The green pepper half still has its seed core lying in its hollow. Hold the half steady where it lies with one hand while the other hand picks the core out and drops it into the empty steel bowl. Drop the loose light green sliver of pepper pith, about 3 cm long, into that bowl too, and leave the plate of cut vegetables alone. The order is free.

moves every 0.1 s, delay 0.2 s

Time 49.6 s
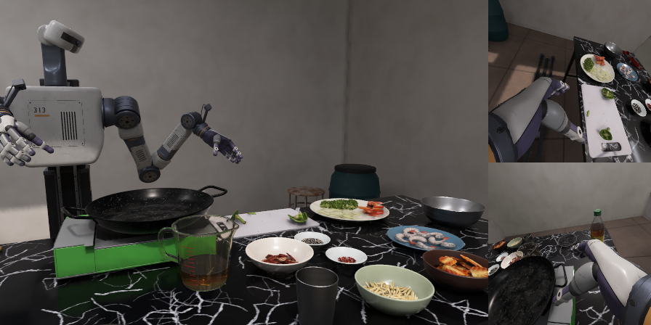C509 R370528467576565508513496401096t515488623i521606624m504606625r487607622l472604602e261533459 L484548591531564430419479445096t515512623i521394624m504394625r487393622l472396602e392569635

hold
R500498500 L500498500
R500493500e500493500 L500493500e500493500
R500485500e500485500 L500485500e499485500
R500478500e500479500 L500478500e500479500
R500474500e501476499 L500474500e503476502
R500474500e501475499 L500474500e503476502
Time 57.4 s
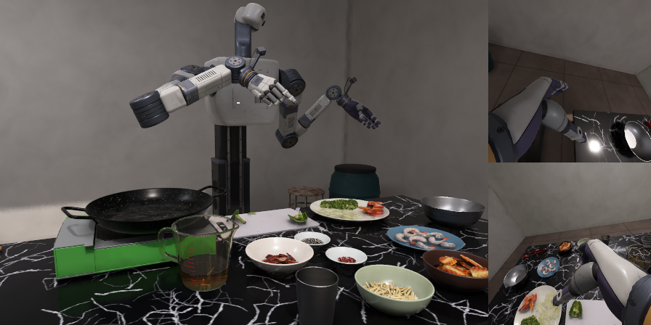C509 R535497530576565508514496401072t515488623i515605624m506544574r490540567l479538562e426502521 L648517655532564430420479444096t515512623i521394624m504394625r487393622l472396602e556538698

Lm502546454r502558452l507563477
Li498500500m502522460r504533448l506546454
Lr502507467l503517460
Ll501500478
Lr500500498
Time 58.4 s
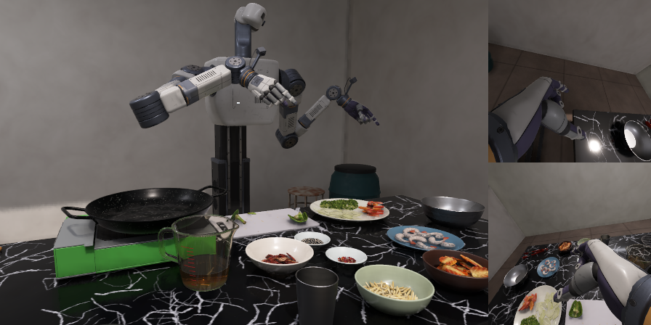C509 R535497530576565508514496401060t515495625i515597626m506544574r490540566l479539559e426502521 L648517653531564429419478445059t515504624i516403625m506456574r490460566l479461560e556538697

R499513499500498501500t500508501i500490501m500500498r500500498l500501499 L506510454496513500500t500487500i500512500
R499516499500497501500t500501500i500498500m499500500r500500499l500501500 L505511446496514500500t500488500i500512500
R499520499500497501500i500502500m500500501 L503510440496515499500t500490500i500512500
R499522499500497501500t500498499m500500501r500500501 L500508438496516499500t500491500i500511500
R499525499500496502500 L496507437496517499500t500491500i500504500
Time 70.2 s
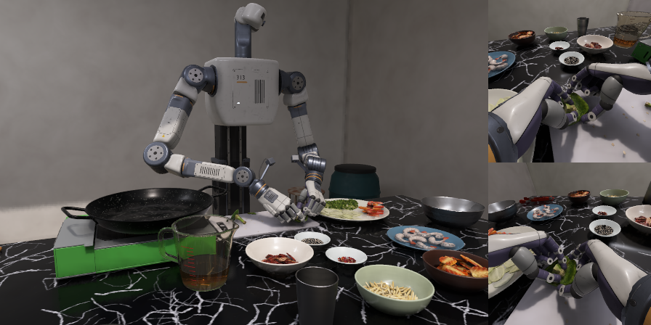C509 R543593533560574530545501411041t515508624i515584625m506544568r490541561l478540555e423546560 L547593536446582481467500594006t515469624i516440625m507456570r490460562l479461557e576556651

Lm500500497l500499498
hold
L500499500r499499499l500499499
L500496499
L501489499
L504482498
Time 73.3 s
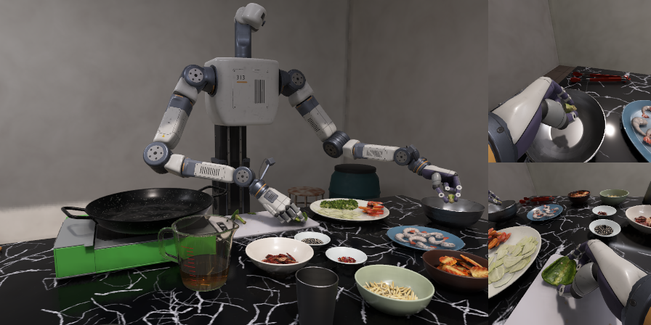C509 R543593533560574530545500411041t515508624i515584625m506544568r490541561l478540555e423546560 L674579530497580440411525538005t515468624i516441625m507455562r490457556l478458551e605542635

L504511502t501497499i500503499m500500501
L502505501m500501502r500500501l501500501
Lm500501503r500501502
Ll501501502
Rt500504500l501501500
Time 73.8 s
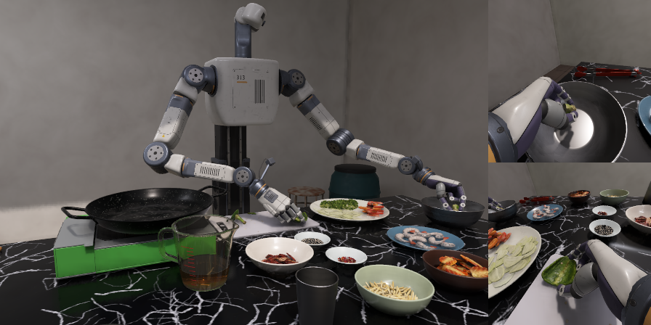C509 R543593533560574530545501411041t515508624i515584625m506544568r490541561l478540555e423546560 L679587532498580440411526538006t515469624i516440625m507455563r490457556l478458551e608539633

Li500503499
Lt500503501i499494501m500500501
Lt500516503i499477503m500501503r500500502l500500501
Lt499532502i498471502m500502504r500502503l500500502
Lt500536499i499469499m500502505r500501507
Li501476496m499499506r500501505l501502504
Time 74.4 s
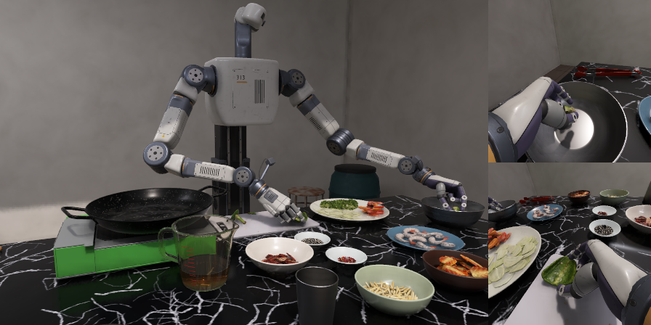C509 R543593533560574530545500411041t515508624i515584625m506544568r490541560l479540555e423546560 L679587532498580440411526538014t515473625i515431627m507456567r490458559l478459553e608539633

Lt500515497r500500504
Lt500507498i501493498r500500502l500501504
Lm500500501l500500502
hold
Rt500502500i500497500 L499499500t500488501i500508501
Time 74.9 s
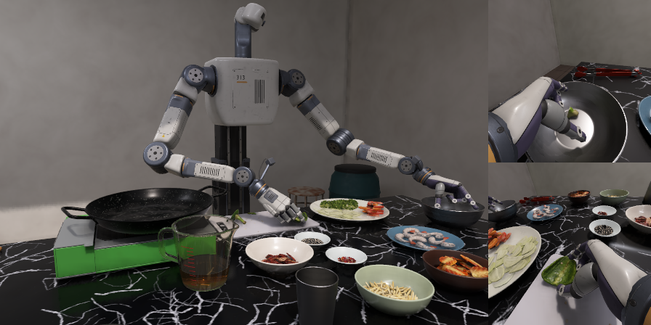C509 R543593533560574530545500411041t515508624i515584625m506544568r490541560l479540555e423546560 L679587532498580440411526538070t515511623i515395624m506456574r490460566l479461558e608539633

Rt500501500i500499500 L498493500t500484500i500511502
Rt500498500i500502500 L495485500t500485498i500513500
Rt500496500i500504500 L491475501t500489492i500512493e497503511
Rt500493500i500508500m500500501r500500501 L486469502501501500500t501488484i500511488
R500500500t499488500i500512500m500500503r500500502l500500502 L477467504501503500500t501491486i501511484
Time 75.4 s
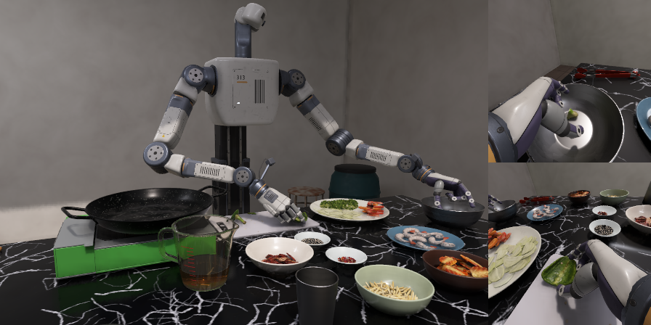C509 R543593533560574530545500411042t516507624i515585625m506544568r490541560l479540555e423546560 L678584532498580440411526538050t515497623i515406626m506456574r490460566l479461559e607540635

Rt500492500i500508500m500500504r500499503 L465472505501506500500t501489490i501510489
R499498500t500497500m500500504r500499503 L453482506502509501500t501489496i501510494
R499496499l500500502e499502504 L444489507503512501500t501490499i501510499
R498492499m500500502r500500502e498503505 L438494508504514501500t500498500i501505500
R496488499l500499501e495500503 L437496508503515501500i501504500
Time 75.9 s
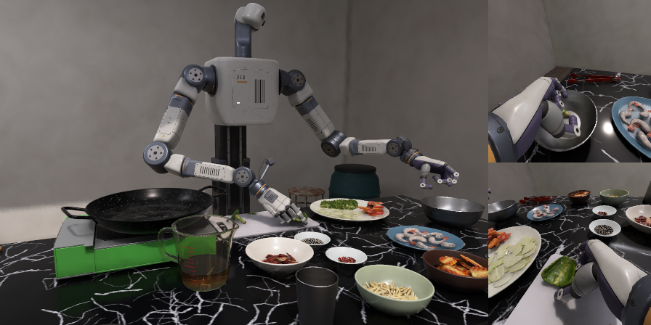C509 R543593533560574530545500411059t515496624i515597625m506544572r491540563l479540557e423545560 L663569535493581442414525545023t517479607i516426608m506456574r490460566l479461559e604542645

R492483495l500499501 L437497508503515502500t500502500
R489478491 L436497508504514502500t500498500i500502500
R485474486 L435497508504514501500t500500499i500501499
R482472483 L435497508503515501500t500497499i500504499m500500499r500500499l500500499
R480471480 L436497508503515501500t500500499i500501500m501500500r499500500l500500501
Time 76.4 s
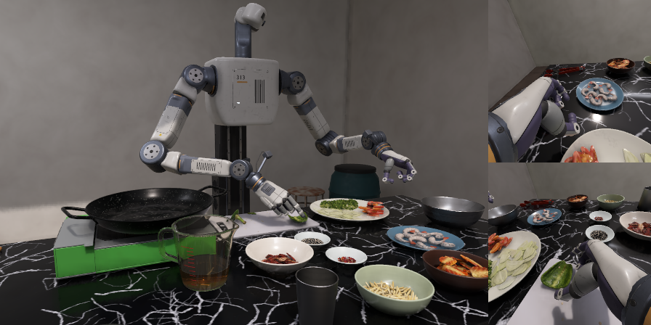C509 R540586530560574530545500411058t515497624i515597625m506544574r491540565l479539559e420544560 L629566540479585451428520566017t517476607i518433608m506456574r490460566l479461559e600543659

R480472481r500500501 L437499508504514502500t500497499i500503499m500500499r500500499l501500500
R482473482 L436502508504514502500t500499501i499498501m500500501r500500501l500500501
R485477484 L436505508504515501500
R489485489 L437508508503514501500i500498501
R493491493 L437509508503514501500
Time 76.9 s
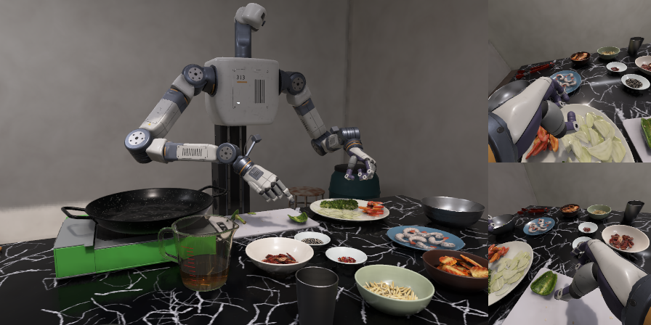C509 R529571521560574530545500411058t515497624i515597625m506544574r491540566l479539559e409533551 L594566545466587464447514584012t517473606i518435607m506457574r490460566l479461559e596544665

R497496497 L437510508504514501500r500500499
L438510507504514501500
L437510507503514502500
L437510508503513502500
L437511508503513501500
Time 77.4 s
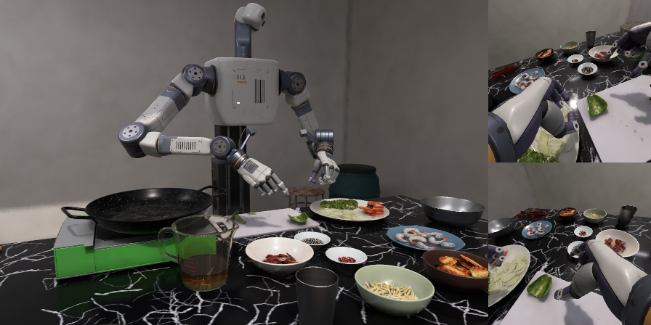C509 R526566518560574530545500411058t515497624i515597625m506544574r491540566l479539559e406528549 L560570551458589480470508595013t517474607i518433608m506457575r490460566l478461560e589548663

L441513507503513501500
L446516507503511501500
L453518506503509500500
L462520505502507500500
L471519504501505501500
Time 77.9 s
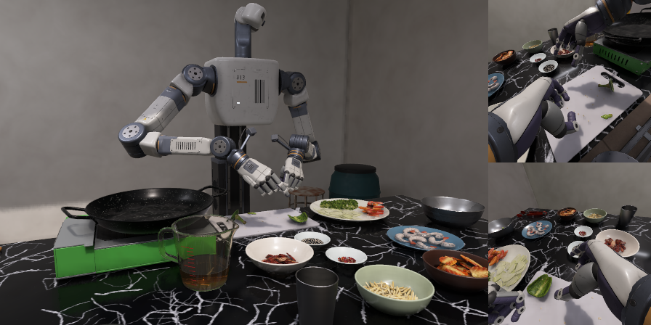C509 R526566518560574530545500411058t515497624i515597625m506544574r491540566l479539559e406528549 L528577556454588495493502600013t517474607i518433608m506457575r490460566l478461560e578554658

L480516503
L489509501500501500500
L496504501
L499501500
hold
